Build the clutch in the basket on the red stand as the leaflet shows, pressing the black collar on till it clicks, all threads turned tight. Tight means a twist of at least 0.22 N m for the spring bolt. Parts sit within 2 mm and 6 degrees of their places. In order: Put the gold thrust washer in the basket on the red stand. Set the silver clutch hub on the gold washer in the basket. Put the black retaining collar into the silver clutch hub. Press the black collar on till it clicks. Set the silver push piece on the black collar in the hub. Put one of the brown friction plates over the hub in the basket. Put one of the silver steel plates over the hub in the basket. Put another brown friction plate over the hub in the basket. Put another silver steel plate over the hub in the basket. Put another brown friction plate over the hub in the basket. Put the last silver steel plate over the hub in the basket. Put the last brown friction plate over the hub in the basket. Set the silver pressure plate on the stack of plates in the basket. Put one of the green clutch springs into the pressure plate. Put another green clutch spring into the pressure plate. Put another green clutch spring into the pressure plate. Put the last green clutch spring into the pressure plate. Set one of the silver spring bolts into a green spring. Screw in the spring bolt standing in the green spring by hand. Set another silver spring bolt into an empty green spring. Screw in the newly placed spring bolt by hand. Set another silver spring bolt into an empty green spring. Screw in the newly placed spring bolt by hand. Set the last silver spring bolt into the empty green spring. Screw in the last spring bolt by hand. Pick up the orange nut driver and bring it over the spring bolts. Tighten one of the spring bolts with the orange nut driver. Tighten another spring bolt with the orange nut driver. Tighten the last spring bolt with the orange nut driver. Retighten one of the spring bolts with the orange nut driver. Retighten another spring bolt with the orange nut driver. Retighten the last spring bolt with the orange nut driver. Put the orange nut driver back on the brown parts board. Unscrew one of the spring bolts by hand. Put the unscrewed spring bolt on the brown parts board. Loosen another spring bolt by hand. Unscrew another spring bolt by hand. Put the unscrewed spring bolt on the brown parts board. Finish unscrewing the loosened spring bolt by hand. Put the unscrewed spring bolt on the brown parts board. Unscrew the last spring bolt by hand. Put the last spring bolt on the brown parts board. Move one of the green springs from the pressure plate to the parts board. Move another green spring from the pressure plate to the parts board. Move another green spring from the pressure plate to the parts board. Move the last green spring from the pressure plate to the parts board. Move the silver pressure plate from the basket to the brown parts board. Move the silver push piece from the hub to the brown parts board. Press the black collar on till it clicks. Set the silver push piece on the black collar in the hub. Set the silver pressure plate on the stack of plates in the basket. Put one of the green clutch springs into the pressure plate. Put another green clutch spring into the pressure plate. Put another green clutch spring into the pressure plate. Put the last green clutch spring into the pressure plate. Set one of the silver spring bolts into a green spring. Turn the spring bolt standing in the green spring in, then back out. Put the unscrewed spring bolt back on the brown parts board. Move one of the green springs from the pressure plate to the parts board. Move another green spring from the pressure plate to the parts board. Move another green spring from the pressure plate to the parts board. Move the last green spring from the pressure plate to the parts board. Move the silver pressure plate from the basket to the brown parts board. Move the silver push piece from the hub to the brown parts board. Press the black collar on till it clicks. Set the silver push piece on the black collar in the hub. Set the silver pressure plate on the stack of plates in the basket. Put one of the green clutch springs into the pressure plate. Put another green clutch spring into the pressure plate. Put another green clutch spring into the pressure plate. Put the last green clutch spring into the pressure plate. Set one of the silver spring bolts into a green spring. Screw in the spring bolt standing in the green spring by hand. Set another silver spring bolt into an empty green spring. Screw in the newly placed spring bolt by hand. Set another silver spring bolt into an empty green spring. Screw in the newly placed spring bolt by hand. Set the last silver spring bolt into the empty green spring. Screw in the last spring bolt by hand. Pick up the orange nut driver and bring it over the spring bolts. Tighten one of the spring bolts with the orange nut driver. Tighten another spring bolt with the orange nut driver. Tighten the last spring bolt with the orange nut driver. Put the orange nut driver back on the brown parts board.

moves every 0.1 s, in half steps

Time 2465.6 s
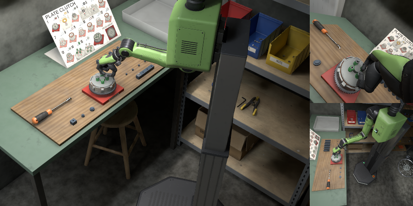C543 R456833658500600500410500544004t517533606i518561608m506543574r490540566e551789636

hold
Rt500504500i501495500
Rt500498500i500495500
Rt500499499i500498499m500501499
Rt501502497i501496497m500500498r500500498
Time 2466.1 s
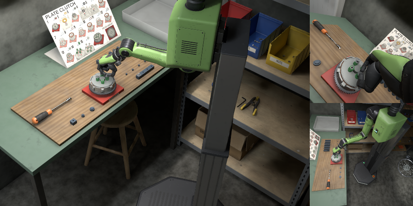C543 R456833658500600500410500544001t517534606i519556608m506543574r490540566e551789636

Ri501497497m500500497r500500497
Rt500505498i500496498m500500497
Ri500496498m500500497r500500497
Rm500500497r500500497
Ri501495498m500500497
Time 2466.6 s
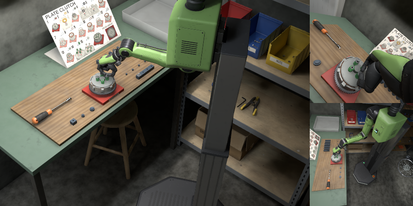C543 R456833658500600500410500544000t517535606i518556608m506543569r490540561e551789636

Rm500500497r500501497
Rm500500497
Rt501505498i501495497m500500497r500501497
Rr500501498
Rm500501498r500501498
R500498500r500501499
R500496500m500501498r500501499
